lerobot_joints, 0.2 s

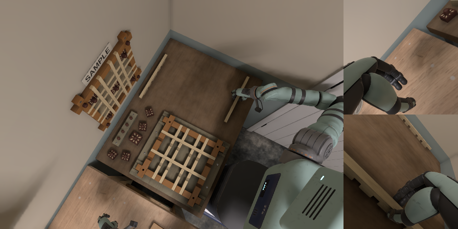R joints -36 61 18 130 61 -57 39, 291 -433 24, 0 0 -100, 100 -2 0, 17, tips 13 25 105, 18 53 106, 3 54 106. L joints 36 65 -25 100 75 -80 55, 546 358 110, 0 0 -100, -100 0 0, 25, tips 12 -20 104, 18 -58 105, 4 -58 105. Torso joints 269. Base. Camera 410 89 1091, 13 -25 -96, -88 -48 0
{"right_j1.pos": -36.5, "right_j2.pos": 61.3, "right_j3.pos": 17.7, "right_j4.pos": 129.8, "right_j5.pos": 61.3, "right_j6.pos": -56.6, "right_j7.pos": 39.1, "right_grip.pos": 21, "right_thumb_x.pos": 12.8, "right_thumb_y.pos": 24.7, "right_thumb_z.pos": 104.9, "right_index_x.pos": 17.8, "right_index_y.pos": 53.5, "right_index_z.pos": 105.8, "right_middle_x.pos": 3.3, "right_middle_y.pos": 54.3, "right_middle_z.pos": 105.9, "left_j1.pos": 36.4, "left_j2.pos": 64.9, "left_j3.pos": -24.5, "left_j4.pos": 99.9, "left_j5.pos": 75.2, "left_j6.pos": -79.9, "left_j7.pos": 55.3, "left_grip.pos": 31, "left_thumb_x.pos": 12.4, "left_thumb_y.pos": -20.5, "left_thumb_z.pos": 104.4, "left_index_x.pos": 18.0, "left_index_y.pos": -58.0, "left_index_z.pos": 105.0, "left_middle_x.pos": 3.5, "left_middle_y.pos": -58.0, "left_middle_z.pos": 104.9, "t1.pos": 269.3, "forward.pos": 0.0, "left.pos": 0.0, "turn_left.pos": 0.0}

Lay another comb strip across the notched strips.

{"right_j1.pos": -36.3, "right_j2.pos": 61.2, "right_j3.pos": 17.3, "right_j4.pos": 129.4, "right_j5.pos": 61.2, "right_j6.pos": -56.3, "right_j7.pos": 38.8, "right_grip.pos": 0, "right_thumb_x.pos": 12.8, "right_thumb_y.pos": 31.9, "right_thumb_z.pos": 103.9, "right_index_x.pos": 17.8, "right_index_y.pos": 45.3, "right_index_z.pos": 104.8, "right_middle_x.pos": 3.3, "right_middle_y.pos": 47.0, "right_middle_z.pos": 104.9, "left_j1.pos": 36.4, "left_j2.pos": 64.9, "left_j3.pos": -24.5, "left_j4.pos": 99.9, "left_j5.pos": 75.2, "left_j6.pos": -80.0, "left_j7.pos": 55.3, "left_grip.pos": 31, "left_thumb_x.pos": 12.2, "left_thumb_y.pos": -20.1, "left_thumb_z.pos": 103.9, "left_index_x.pos": 17.4, "left_index_y.pos": -57.6, "left_index_z.pos": 105.0, "left_middle_x.pos": 3.6, "left_middle_y.pos": -58.2, "left_middle_z.pos": 105.0, "t1.pos": 269.3, "forward.pos": 0.0, "left.pos": 0.0, "turn_left.pos": 0.0}
